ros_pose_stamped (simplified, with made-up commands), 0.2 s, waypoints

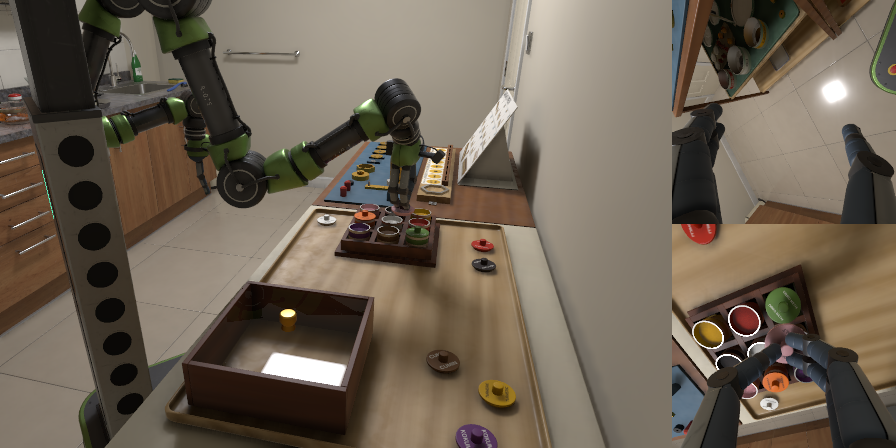R 478 -429 134, 0 -1 -100, -89 -46 0, 3, tips 0 -10 145, 12 10 147, -12 9 146. L 308 218 56, 57 0 -82, -82 0 -57, 126, tips 0 75 145, 12 -74 147, -12 -74 147. Base. Camera -215 -1165 510, 52 76 -40, 82 -57 1
right_pose: {position: {x: 0.4776, y: -0.4289, z: 0.1337}, orientation: {x: 0.853, y: -0.522, z: 0.002, w: 0.004}}
right_gripper: {position: 0.0029}
right_thumb: {thumb_x: 0.0000, thumb_y: -0.0104, thumb_z: 0.1450}
right_index: {index_x: 0.0115, index_y: 0.0102, index_z: 0.1469}
right_middle: {middle_x: -0.0115, middle_y: 0.0090, middle_z: 0.1459}
left_pose: {position: {x: 0.3078, y: 0.2181, z: 0.0563}, orientation: {x: -0.674, y: 0.676, z: -0.209, w: 0.210}}
left_gripper: {position: 0.1261}
left_thumb: {thumb_x: 0.0000, thumb_y: 0.0752, thumb_z: 0.1454}
left_index: {index_x: 0.0115, index_y: -0.0741, index_z: 0.1465}
left_middle: {middle_x: -0.0115, middle_y: -0.0741, middle_z: 0.1465}
base: {forward: 0.0000, left: 0.0000, turn_left: 0.000}

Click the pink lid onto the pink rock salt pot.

right_pose: {position: {x: 0.4868, y: -0.3619, z: 0.1459}, orientation: {x: 0.853, y: -0.522, z: 0.000, w: 0.001}}
right_gripper: {position: 0.0000}
right_thumb: {thumb_x: 0.0000, thumb_y: -0.0029, thumb_z: 0.1412}
right_index: {index_x: 0.0115, index_y: 0.0023, index_z: 0.1439}
right_middle: {middle_x: -0.0115, middle_y: 0.0037, middle_z: 0.1436}
base: {forward: 0.0000, left: -0.0001, turn_left: 0.000}
